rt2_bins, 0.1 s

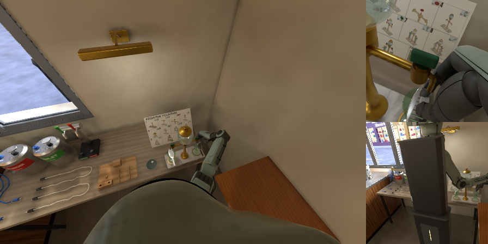R 547 -302 169, -4 35 -94, 100 3 -4, 2, tips 19 41 148, 24 70 151, 8 54 76, -13 52 67. Base. Head -18 50. Camera 103 -24 1042, 61 -20 -77, -31 -95 0

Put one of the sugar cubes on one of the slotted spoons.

0 128 128 128 128 128 128 251 128 125 129 128 131 129 128 128 129 128 128 128 128 128 128 128 128
